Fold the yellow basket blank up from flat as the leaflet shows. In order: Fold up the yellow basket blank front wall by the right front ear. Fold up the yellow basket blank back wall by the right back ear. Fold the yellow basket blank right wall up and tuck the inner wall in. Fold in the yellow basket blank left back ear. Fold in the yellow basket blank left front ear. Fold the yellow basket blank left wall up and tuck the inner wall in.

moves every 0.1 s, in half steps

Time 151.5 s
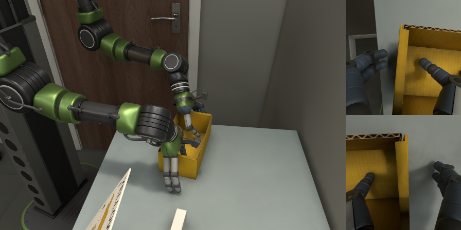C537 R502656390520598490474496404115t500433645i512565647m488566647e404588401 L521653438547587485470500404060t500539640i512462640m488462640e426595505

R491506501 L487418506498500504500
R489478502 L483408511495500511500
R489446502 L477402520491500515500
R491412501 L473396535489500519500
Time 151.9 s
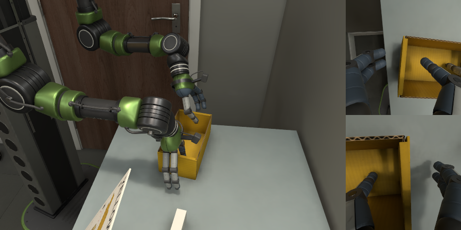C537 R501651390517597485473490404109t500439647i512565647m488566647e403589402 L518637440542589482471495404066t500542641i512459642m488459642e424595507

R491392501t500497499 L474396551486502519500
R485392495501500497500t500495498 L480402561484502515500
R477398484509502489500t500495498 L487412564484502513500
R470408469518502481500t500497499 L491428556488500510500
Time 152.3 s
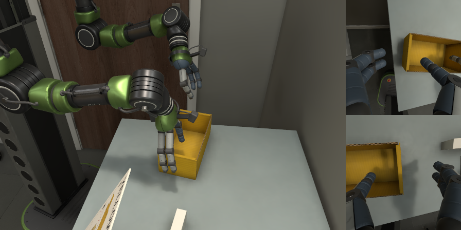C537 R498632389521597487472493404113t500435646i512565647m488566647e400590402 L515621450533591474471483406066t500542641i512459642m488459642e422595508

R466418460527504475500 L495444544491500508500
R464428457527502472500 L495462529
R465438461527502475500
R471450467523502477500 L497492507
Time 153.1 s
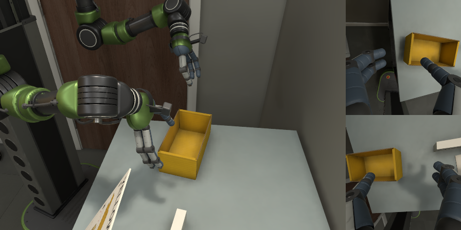C537 R491616379541591507472520406114t500434646i512565647m488566647e390592399 L514615455530591471471480406066t500542641i512459642m488459642e423595509

hold
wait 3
L497498502
R499502503 L495498503
hold
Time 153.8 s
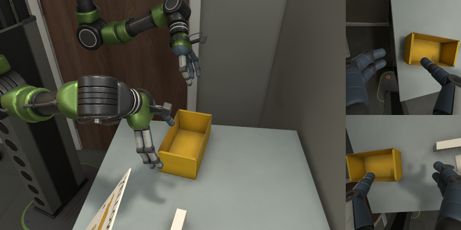C537 R491616379541591507472520406114t500434646i512565647m488566647e390592399 L514614455530591471471480406066t500542641i512459642m488459642e423595509

hold
hold
hold
hold
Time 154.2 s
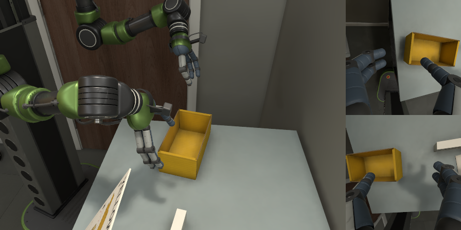C537 R491616379541591507472520406114t500434646i512565647m488566647e390592399 L514614455530591471471480406066t500542641i512459642m488459642e422595509

hold
hold
hold
hold
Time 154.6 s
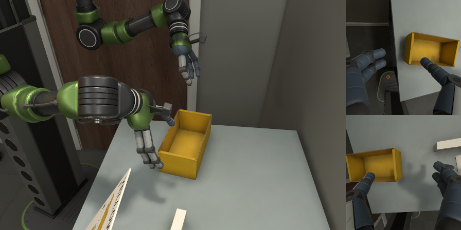C537 R491616379541591507472520406114t500434646i512565647m488566647e390592399 L514614455530591471471480406066t500542641i512459642m488459642e422595509

done
